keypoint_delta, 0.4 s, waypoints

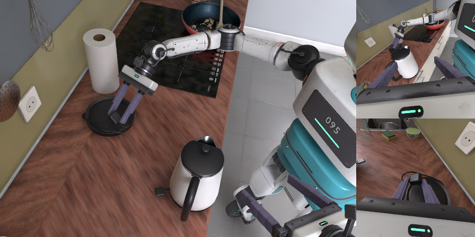R -138 799 643, -46 63 -63, -81 0 59, 45. L 274 624 309, -36 45 82, 93 7 37, 128. Camera 879, 7 78 63, 100 -9 0

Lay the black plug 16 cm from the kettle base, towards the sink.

R462497400423498549473498568 L500500500
